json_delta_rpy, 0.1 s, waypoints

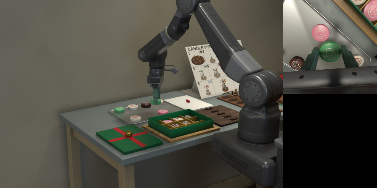R 648 107 90, 0 0 -100, -79 61 0, 50. Base. Camera -1036 982 685, 87 -41 -29, -43 -90 -1

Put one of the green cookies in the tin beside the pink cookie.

{"arm": {"position": {"x": -27.7, "y": 12.4, "z": -0.1}, "rotation": {"roll": 0.1, "pitch": 0.3, "yaw": 0.0}, "grip": 0.43}, "base": {"forward": -0.6, "left": -0.3, "turn_left": 0.0}}
